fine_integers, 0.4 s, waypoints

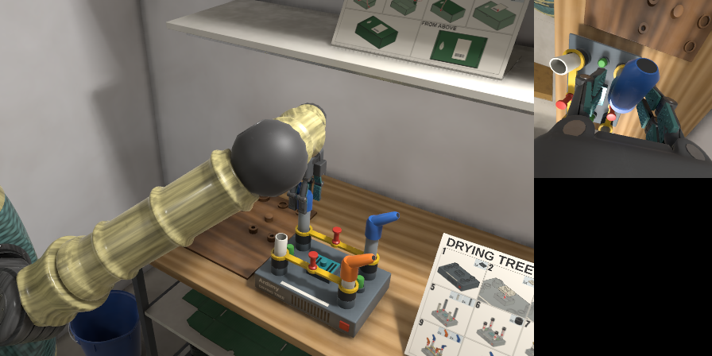R 754 -402 222, 0 0 -100, 100 -1 0, 62. Camera -209 -933 988, 70 47 -54, 56 -83 0
75351,-40151,22205,22364,22057,-55,6186

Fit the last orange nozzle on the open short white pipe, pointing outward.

75478,-39639,31448,22741,21656,-5,6187
